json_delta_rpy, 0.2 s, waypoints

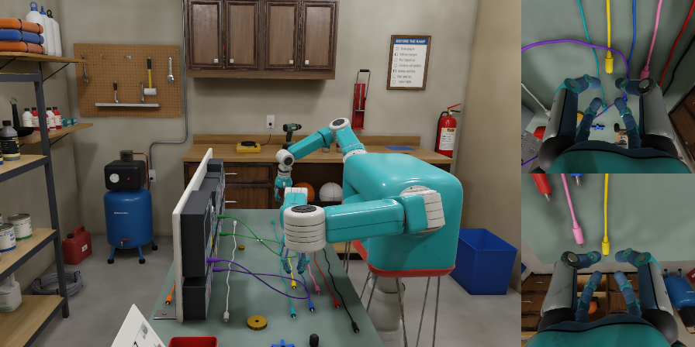R 302 -586 72, 0 -21 -98, 68 -71 15, 31, tips 0 -22 123, 22 0 123, 0 22 123, -22 0 123. L 334 107 70, 2 20 -98, -75 -65 -14, 32, tips 0 22 123, 23 0 123, 0 -22 123, -22 0 123. Base. Camera 488 1165 626, -4 -97 -24, -100 4 2

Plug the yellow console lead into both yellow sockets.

{"right": {"position": {"x": -3.7, "y": -14.7, "z": -7.5}, "rotation": {"roll": -0.4, "pitch": 0.3, "yaw": -2.1}, "thumb": {"thumb_x": 0.0, "thumb_y": 0.0, "thumb_z": -0.2}, "index": {"index_x": 0.2, "index_y": 0.0, "index_z": 0.2}, "middle": {"middle_x": 0.0, "middle_y": 0.8, "middle_z": 0.1}, "ring": {"ring_x": 0.2, "ring_y": 0.0, "ring_z": 0.0}}, "left": {"position": {"x": -5.3, "y": -3.8, "z": -5.7}, "rotation": {"roll": 0.0, "pitch": 0.0, "yaw": 3.6}, "thumb": {"thumb_x": 0.0, "thumb_y": -0.2, "thumb_z": -0.1}, "index": {"index_x": -0.1, "index_y": 0.0, "index_z": 0.0}, "middle": {"middle_x": 0.0, "middle_y": 0.1, "middle_z": 0.0}, "ring": {"ring_x": -0.4, "ring_y": 0.0, "ring_z": 0.1}}, "base": {"forward": 0.1, "left": 0.0, "turn_left": 0.0}}
